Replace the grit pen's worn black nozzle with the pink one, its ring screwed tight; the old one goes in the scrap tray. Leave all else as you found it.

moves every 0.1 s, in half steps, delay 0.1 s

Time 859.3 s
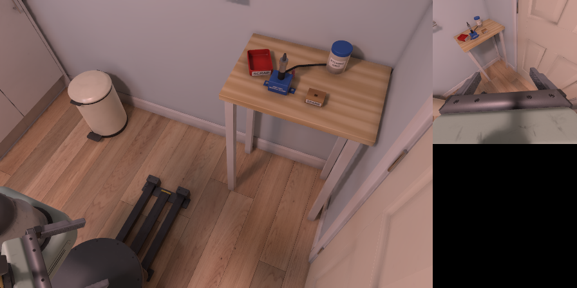C557 R440646288572553545549507413110e337587323

hold
B503500500
B510500500
B521500500
B531500500
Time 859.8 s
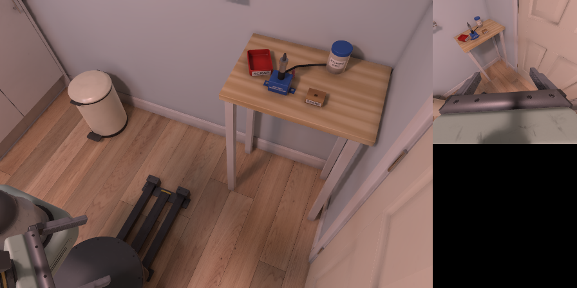C557 R441646291572553545549507413110e337587325

B540499500
B548499500
B555500500
B560500500
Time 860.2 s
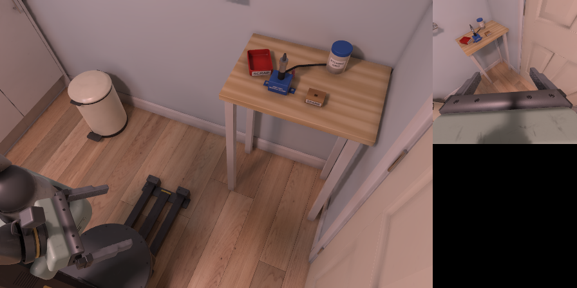C557 R448646308572553545549507413110e345587341

B563499500
B565499500
B566500500
B565500500
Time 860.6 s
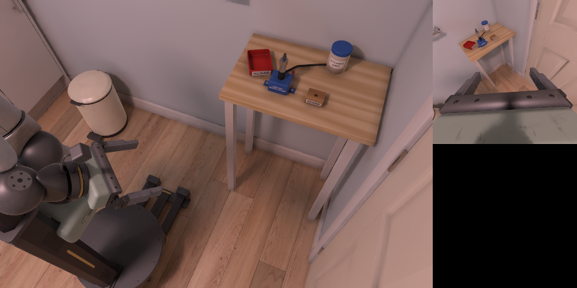C557 R460646334572553545549507413110e356587366

B562499500
B558499500
B552500500
B545500500
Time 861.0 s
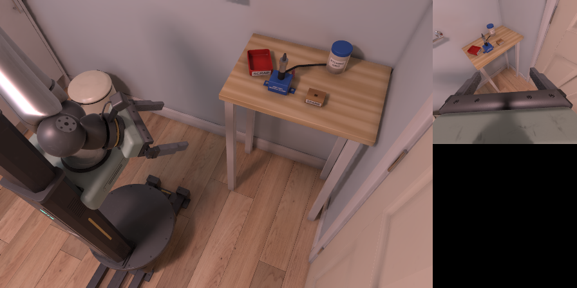C557 R471646359572553545549507413110e367587392

B537500500
B528500500
B518499500
B508500500
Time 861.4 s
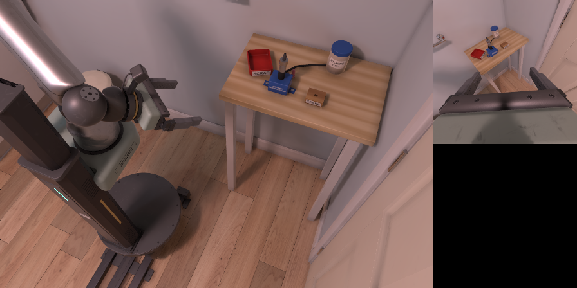C557 R477646373572553545549507413110e374587407

hold
hold
hold
hold
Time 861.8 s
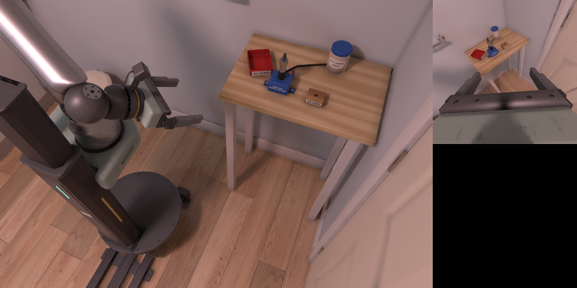C557 R478646374572553545549507413110e375587409

R513500514499500503460
R531502530497502508460
R546508552495502513460
R558514564493502518474
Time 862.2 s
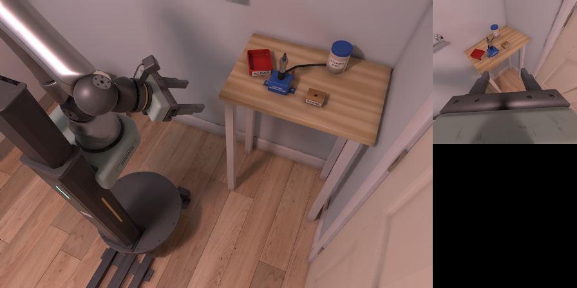C557 R482646379570557543548508412056e375587409

R565520570490504522500
R568522571491504524500
R566524572491504526500
R566524572490506526500
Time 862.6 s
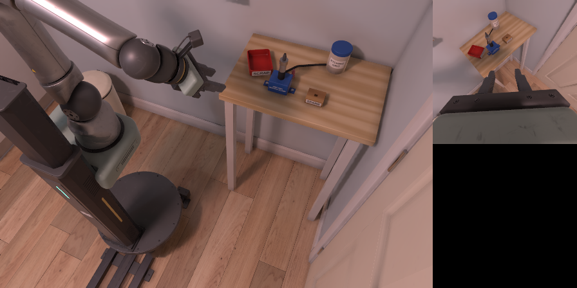C557 R497651394560571537544510411044e380586409

R564524573488506527500
R566526572488506527500
R565526570488506527500
R562526569486506528500
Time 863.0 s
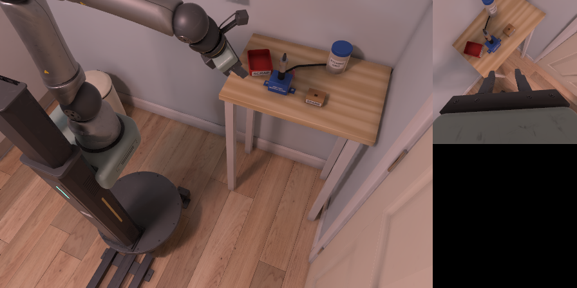C557 R511656410544585528539510408044e395585406

R562528569486508528500
R562528567487508525500
R551522558490506522500
R541518545492506517500
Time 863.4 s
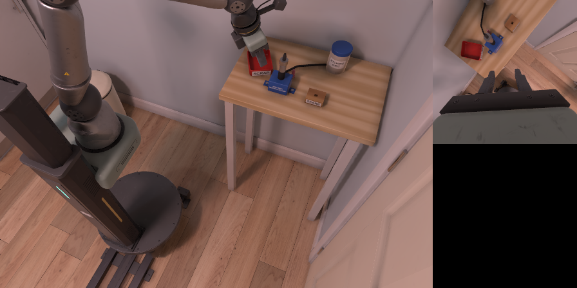C557 R525662426527595516532507406044e418588405

R538518538491504515500
R540520542491504515500e569532549
R545524548492504517500e570542581
R546524556492504517500e574554590
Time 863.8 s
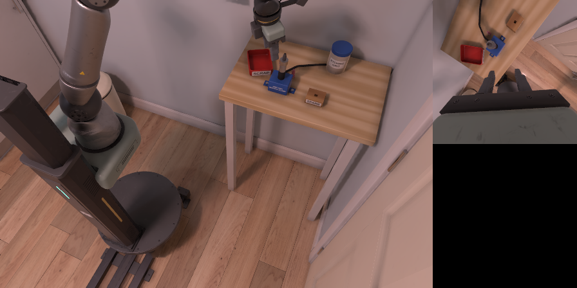C557 R534666435515598509528505404044e435595412

R552530556489506516500e578570590
R553534558489504516500e579584588
R540534548492502512500e562572567
R525528526496502506500e536548539
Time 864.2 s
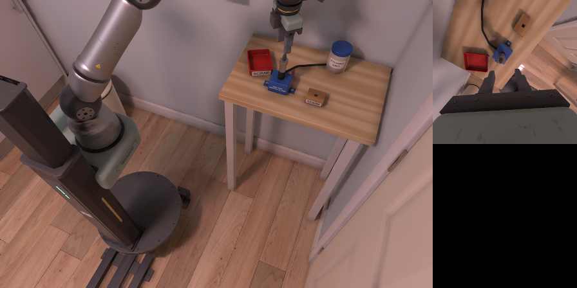C557 R545673448502600501525501403044e452610432

R510514509499502503500
hold
hold
hold
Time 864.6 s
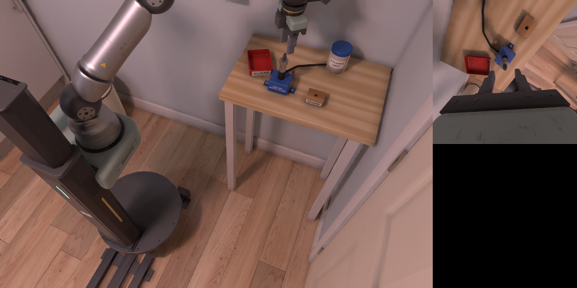C557 R547676450500600500524500403044e457617437

R500500500
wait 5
R501500497
hold
R500500500
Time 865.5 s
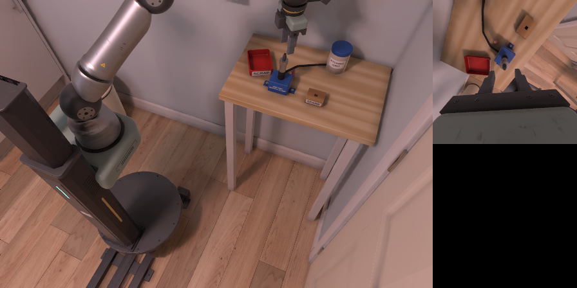C557 R547676449500600500524500403044e457617437

hold
R500504500
R499520498500496500500
R497540499500492500500
R498556501500488500500
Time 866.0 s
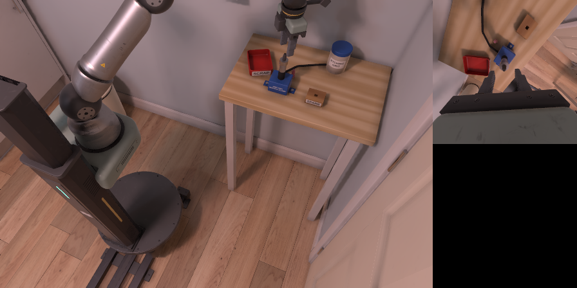C557 R547679449500600500526500403044e457617437

R498562501500488500500
R500552500500492500500
R500536500
R500520500
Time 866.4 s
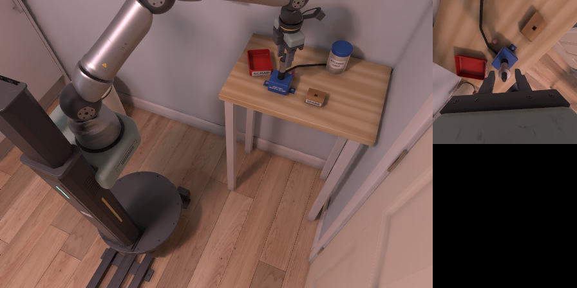C557 R547690449500600500532500405044e458618438

hold
hold
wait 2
R500500500500500500460
R500500500500500500460
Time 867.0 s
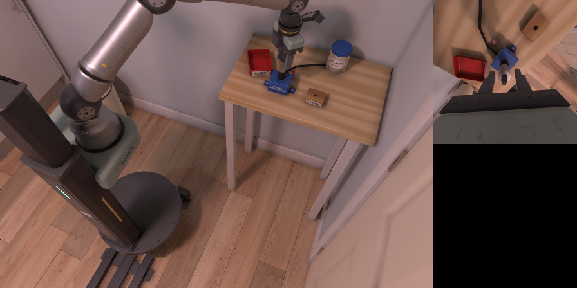C557 R547693449500600500532500405044e458618438

R500500500500500500465
hold
R501500497500484500500
R501500497499456498500
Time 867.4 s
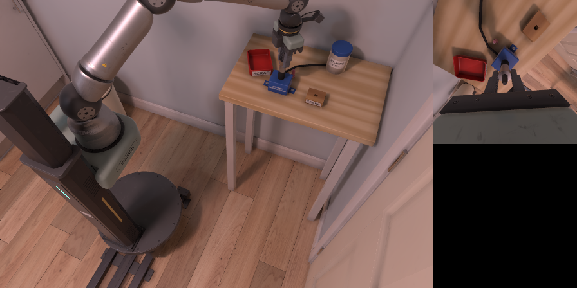C557 R547693450500600500534500406027e458618438

R499500498499428498500
R499500498498404501500
R499498498498392501500
R500498500500390500500
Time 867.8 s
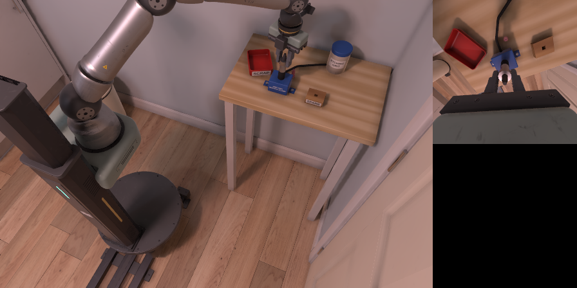C557 R547693450500600500581500441027e459617436

R500498500500390500500
R500498500499390498500
R500498500500392500500
R498498501500392500500
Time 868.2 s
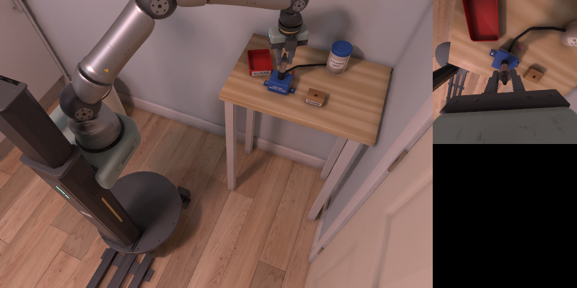C557 R547693450500600500598500521027e460617431

R498498501500390500500
R498498501500392500500e507498471
R497498499500392500500
R497498499500390500500
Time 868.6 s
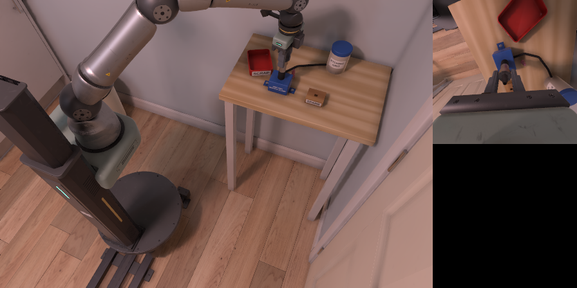C557 R547693450500600500550500586027e461616426

R497498499500390500500
R497498499500392500500
R497496499500392500500
R497496499498390501500
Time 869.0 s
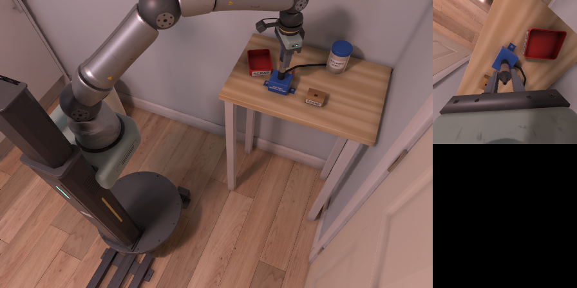C557 R547692450500600500479500598027e462616421

R497496499498390501500
R497496499500392500500
R499496498500392500500
R499496498500392500500e508506473
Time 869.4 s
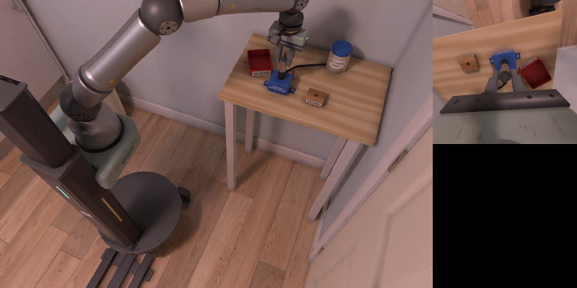C557 R547692450500600500409500540027e464617417

R499496498500392500500
R499496498500392500500
R499496498499390498500
R499496498499390498500
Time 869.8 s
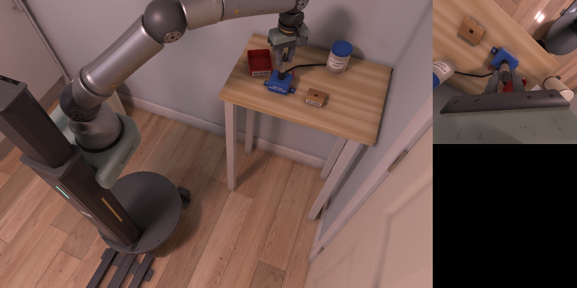C557 R547692450500600500409500459027e466619412

R499496498500392500500
R499496498500392500500
R499496498500392500500e509512474
R499494498500392500500
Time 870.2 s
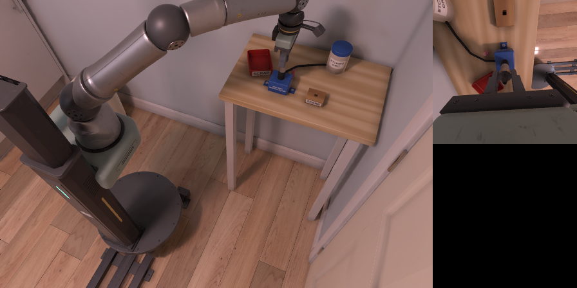C557 R547692450500600500469500405027e467621408

R499494498500400500500
R499494498500416500500
R499494498500442500500
R500494500500474500500
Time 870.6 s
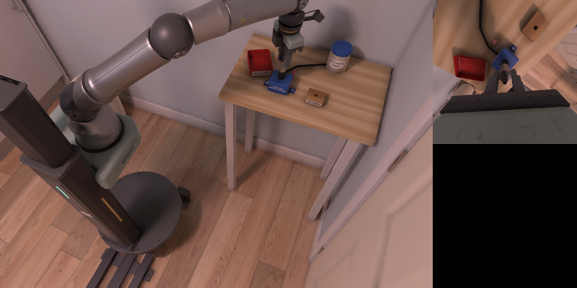C557 R547692450500600500532500405027e469623403

hold
hold
R500494500500502500511
hold
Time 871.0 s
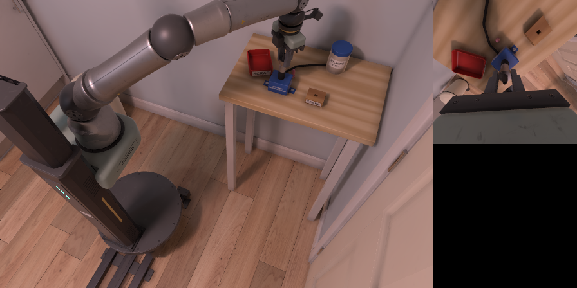C557 R547692450500600500543500410030e470624403

R500500500500500500500
R500504500
R498502501500504500500
R498500501500530500500
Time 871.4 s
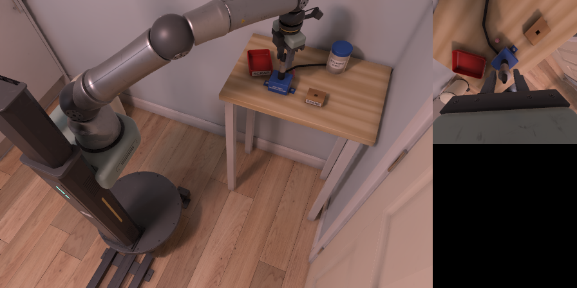C557 R547691449500600500542500409038e470623403

R500500500500560500500
R500500500500584500500
R500500500500600500500
R500500500500608500500e493492514
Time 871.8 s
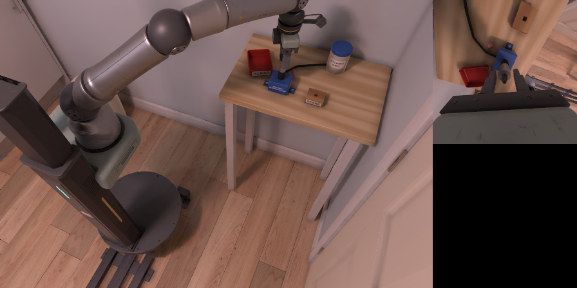C557 R547692450500600500493500400038e468622405

R500500500500608500500
R500500500500608500500
R500500500500610500500
R500500500500610500500
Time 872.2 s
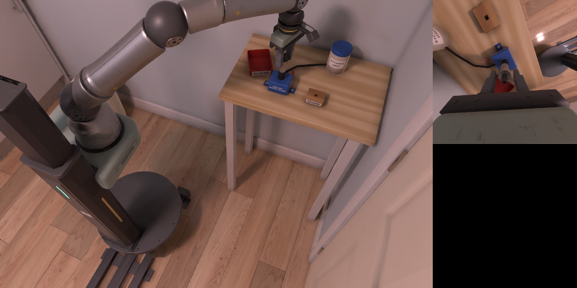C557 R546692450500600500421500438038e467620409

R500500500500608500500
R500500500500608500500
R500500500500608500500
R500500500500608500500
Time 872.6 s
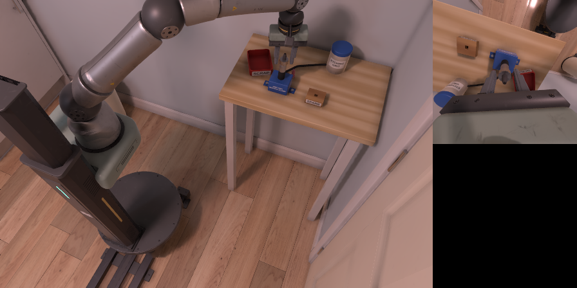C557 R547692449500600500402500518038e465618414

R500500500500608500500e494496516
R500500500500608500500
R500500500500608500500
R500500500500610500500
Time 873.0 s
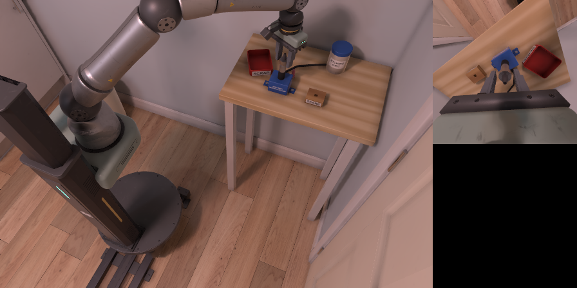C557 R547692449500600500438500579038e463617418

R500500500500610500500
R500500500500608500500
R500500500500608500500
R500500500500608500500
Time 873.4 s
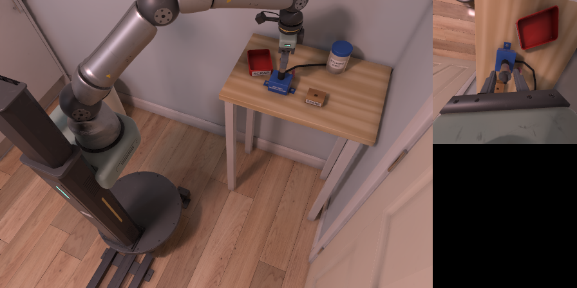C557 R547692449500600500528500596038e461616424

R500500500500608500500e495500513
R500502500502608499500
R500502500502610499500
R498500501500608500500
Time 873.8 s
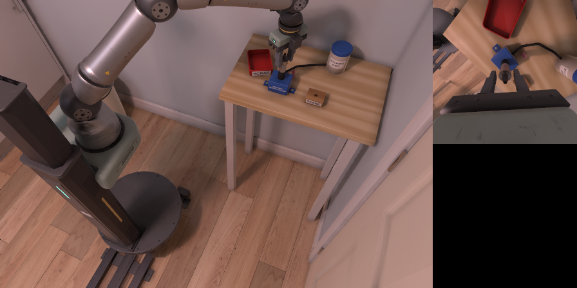C557 R547692449500600500590500544038e460616428

R500500500500608500500
R500500500500610500500
R500500500500608500500
R500500500500608500500
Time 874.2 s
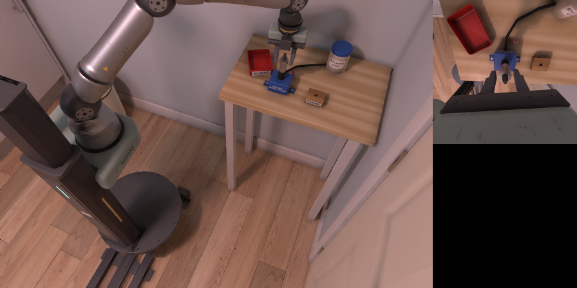C557 R546692450500600500593500462038e459617433

R500500500500606500500
R500500500500592500500
R500500500500572500500
R500502500500540500500
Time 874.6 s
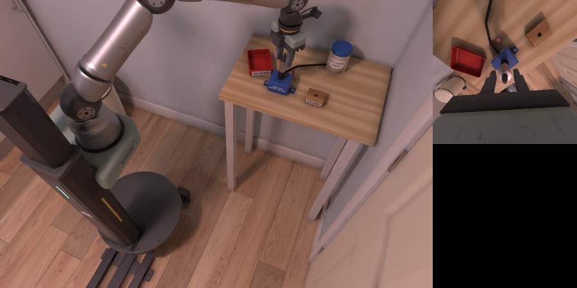C557 R546692450500600500543500410038e458618438

R500502500500512500500
hold
hold
R500500500500500500462
hold
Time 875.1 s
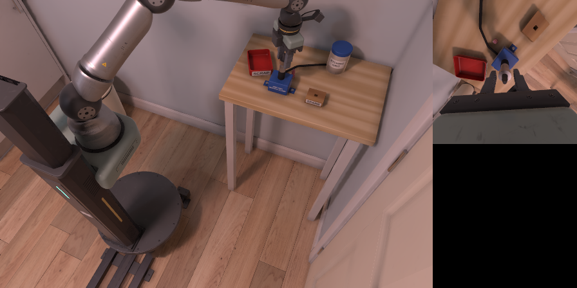C557 R546692450500600500532500405038e458618439

hold
hold
R500498500500484500500
R500498500500456500500
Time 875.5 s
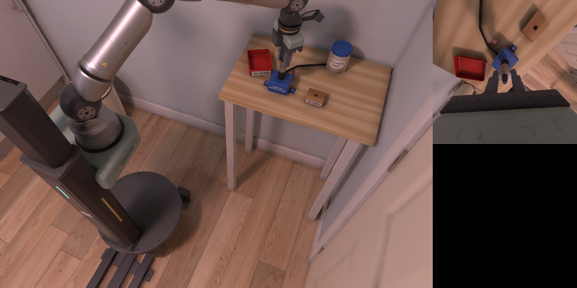C557 R546692450500600500532500405027e458618439

R500498500500428500500
R500498500500406500500e506494473
R500498500500394500500
R500498500500390500500
